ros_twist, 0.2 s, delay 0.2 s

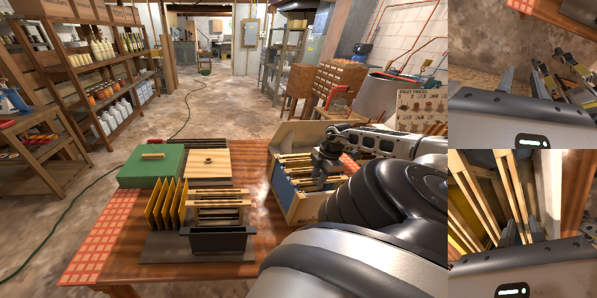R 154 -642 174, 0 0 -100, -77 64 0, 30. L 410 190 329, 0 0 -100, -63 -77 0, 34. Base. Head -46 36. Camera 101 -63 646, 57 -58 -58, -72 -70 0

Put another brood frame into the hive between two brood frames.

right_twist: {linear: {x: 0.031, y: 0.039, z: 0.094}, angular: {x: 0.00, y: 0.00, z: 0.00}}
right_gripper: {position: 0.030}
left_twist: {linear: {x: 0.000, y: 0.000, z: 0.000}, angular: {x: 0.00, y: 0.00, z: 0.00}}
left_gripper: {position: 0.034}
cmd_vel: {linear: {x: 0.000, y: 0.000}, angular: {z: 0.00}}
head: {pan: 0.00, tilt: 0.00}
